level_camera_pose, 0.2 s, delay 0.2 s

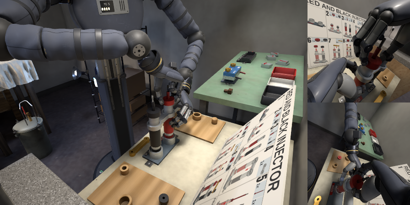R 32 280 543, 0 100 0, 85 0 52, 35, tips 15 23 124, 24 72 125, 6 72 125, -10 43 56, -22 42 51. L 36 370 545, -67 57 -47, -57 0 82, 30, tips 15 -24 124, 24 -68 125, 6 -69 125, -10 -43 56, -22 -41 51. Base. Camera 475, -3 47 88, 100 6 0
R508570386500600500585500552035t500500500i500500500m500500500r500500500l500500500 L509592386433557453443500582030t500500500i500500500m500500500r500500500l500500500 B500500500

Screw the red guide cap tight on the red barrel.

R508571386500600500599500487019t503526492i497485496m500486495l501499501 L509593387433558454443500582015t501473492i498515496m499515495l501501500
